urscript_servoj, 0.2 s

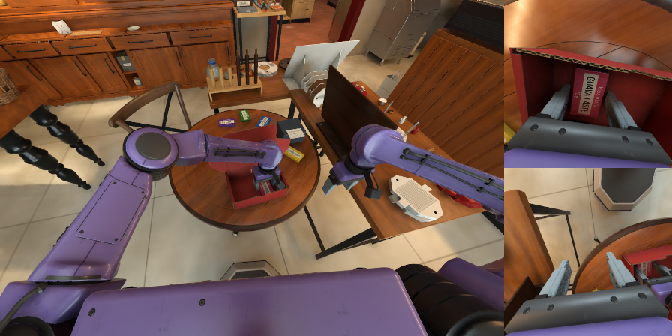R joints 129 85 52 134 -53 -107 72, 367 -303 170, 1 0 -100, -17 98 0, 66. L joints 98 -7 56 72 -50 -71 104, 473 -86 26, 0 0 -100, -23 97 0, 66. Torso joints 720. Base. Head -4 55. Camera 122 -6 659, 57 -4 -82, -7 -100 0
servoj([2.2454, 1.4770, 0.9127, 2.3389, -0.9313, -1.8601, 1.2577]) # right
rq_move(75) # right
servoj([1.7111, -0.1271, 0.9772, 1.2622, -0.8720, -1.2326, 1.8192]) # left
rq_move(77) # left
set_torso([0.720])
set_base([0.000, 0.000, 0.0000])
set_head([-0.0694, 0.9592])

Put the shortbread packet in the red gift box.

servoj([2.1313, 1.2648, 0.9435, 2.1273, -1.0107, -1.6207, 0.9678]) # right
servoj([1.8384, -0.0670, 1.0435, 1.3569, -0.7825, -1.3253, 1.8557]) # left
set_base([0.000, 0.000, 0.0002])
set_head([-0.0707, 0.9581])
